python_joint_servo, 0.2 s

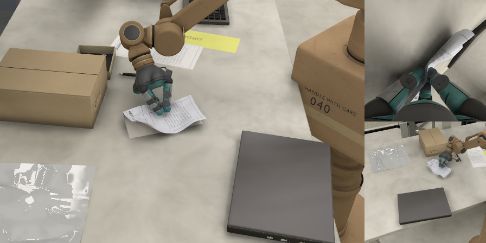R joints 41 75 131 45 112 -111, 595 -302 27, 15 74 -66, 13 65 75, 4, tips 0 -12 120, 11 6 121, -11 6 121. Torso joints 224. Camera 1387 549 910, -56 -54 -62, -72 69 4
arm.servo_j([0.714, 1.313, 2.288, 0.777, 1.950, -1.934])
arm.gripper.move(0.004)
arm.move_thumb(0.000, -0.012, 0.120)
arm.move_index(0.011, 0.006, 0.121)
arm.move_middle(-0.011, 0.006, 0.121)
torso.move(0.224)

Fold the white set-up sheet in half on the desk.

arm.servo_j([0.686, 1.247, 2.299, 0.659, 1.891, -1.950])
arm.gripper.move(0.000)
arm.move_thumb(0.000, -0.011, 0.120)
arm.move_index(0.010, 0.006, 0.120)
arm.move_middle(-0.010, 0.005, 0.121)
